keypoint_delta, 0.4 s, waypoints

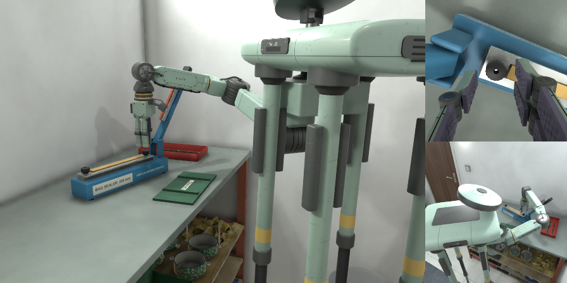R -241 304 1235, 0 100 0, -25 0 -97, 40. Base. Camera 436, 0 24 97, 100 -1 0

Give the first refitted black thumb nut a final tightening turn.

R500530500501500501501500501 B500500500
